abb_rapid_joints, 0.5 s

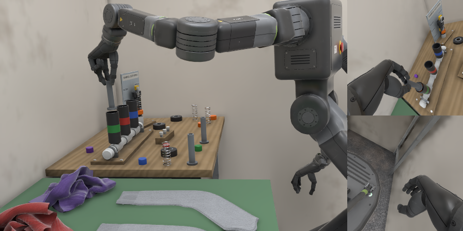R joints -41 14 -6 75 31 6 -17, 59 -280 477, 0 0 -100, 100 0 0, 40, tips 15 20 124, 21 74 126, 4 75 125, -12 75 122, -28 77 109. L joints 80 70 -64 89 84 -68 3, 525 406 1054, 0 0 -100, -96 27 -1, 11, tips 16 -33 124, 24 -59 125, 6 -59 125, -10 -43 56, -22 -41 51. Torso joints 309. Base. Camera -281 1353 1180, 51 -84 -20, -86 -51 -6
T_ROB_R: MoveAbsJ [-41.0,13.7,-5.7,74.7,31.1,6.1,-16.5], vmax, fine, tool0;
T_ROB_R: g_MoveTo 39.6;
T_ROB_R: Set_thumb [15.0,19.8,124.4];
T_ROB_R: Set_index [21.0,74.4,125.6];
T_ROB_R: Set_middle [4.1,74.5,125.3];
T_ROB_R: Set_ring [-12.4,74.9,121.8];
T_ROB_R: Set_little [-27.7,76.9,109.2];
T_ROB_L: MoveAbsJ [79.6,69.6,-63.7,89.3,84.1,-67.8,2.7], vmax, fine, tool0;
T_ROB_L: g_MoveTo 11.2;
T_ROB_L: Set_thumb [15.5,-33.0,124.2];
T_ROB_L: Set_index [23.7,-59.0,125.1];
T_ROB_L: Set_middle [5.7,-59.3,125.2];
T_ROB_L: Set_ring [-10.0,-42.9,55.8];
T_ROB_L: Set_little [-21.7,-41.4,51.1];
Set_torso [309.1];
Set_base [0.0,0.0,0.0];

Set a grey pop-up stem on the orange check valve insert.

T_ROB_R: g_MoveTo 39.7;
T_ROB_R: Set_thumb [15.1,19.5,124.4];
T_ROB_R: Set_index [21.0,74.5,125.6];
T_ROB_R: Set_ring [-12.5,74.7,121.7];
T_ROB_R: Set_little [-27.6,76.8,109.2];
T_ROB_L: MoveAbsJ [78.5,70.2,-64.1,91.0,82.4,-66.3,3.6], vmax, fine, tool0;
T_ROB_L: g_MoveTo 0.0;
T_ROB_L: Set_thumb [16.3,-42.3,121.4];
T_ROB_L: Set_index [23.0,-54.6,123.6];
T_ROB_L: Set_middle [5.5,-53.8,122.7];
T_ROB_L: Set_ring [-10.3,-42.3,56.0];
T_ROB_L: Set_little [-21.0,-40.6,52.0];
Set_base [-0.1,0.0,0.0];
